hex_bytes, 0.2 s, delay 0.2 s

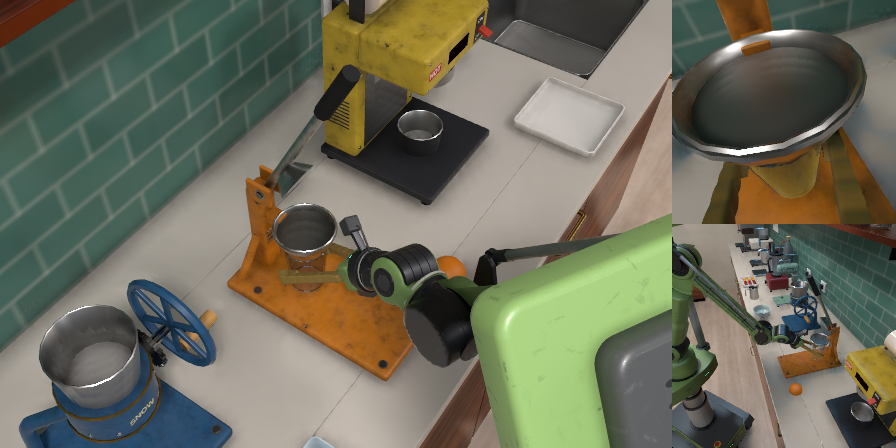R -63 1065 833, -61 57 55, 67 0 74, 73. Camera 1140, -1 76 65, 100 1 0

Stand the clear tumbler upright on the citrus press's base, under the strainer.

7F180380C80080080052A
